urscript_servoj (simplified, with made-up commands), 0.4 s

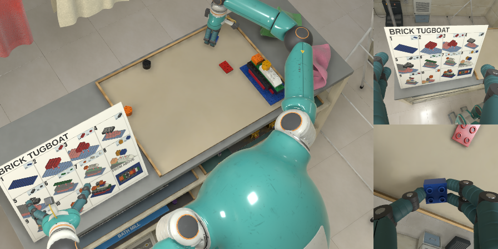R joints 94 77 -60 73 92 -93 -93, 586 -411 77, 1 1 -100, -37 93 0, 25, tips 0 -21 145, 12 21 146, -12 21 146. L joints 134 147 -66 118 -47 77 -96, 328 426 380, 72 -37 -58, -38 -92 11, 126, tips 0 75 145, 12 -74 147, -12 -74 147. Torso joints 396. Base. Camera -225 591 1720, 32 -36 -87, -68 -73 5
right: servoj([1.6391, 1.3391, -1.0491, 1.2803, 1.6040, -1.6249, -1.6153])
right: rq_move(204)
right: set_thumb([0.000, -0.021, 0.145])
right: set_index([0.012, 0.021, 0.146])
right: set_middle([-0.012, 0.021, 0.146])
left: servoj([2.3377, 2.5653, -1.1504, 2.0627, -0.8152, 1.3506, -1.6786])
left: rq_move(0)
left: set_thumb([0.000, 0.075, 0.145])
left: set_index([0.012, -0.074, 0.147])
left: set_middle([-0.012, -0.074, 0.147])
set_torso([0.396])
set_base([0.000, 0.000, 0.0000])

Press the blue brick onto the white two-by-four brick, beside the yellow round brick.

right: servoj([1.5230, 1.6538, -0.9679, 1.6820, 1.7465, -1.6093, -1.2931])
right: rq_move(233)
right: set_thumb([0.000, 0.006, 0.132])
right: set_index([0.012, -0.002, 0.138])
right: set_middle([-0.012, -0.001, 0.138])
left: servoj([2.3376, 2.5673, -1.1553, 2.0659, -0.8168, 1.3480, -1.6801])
set_torso([0.397])
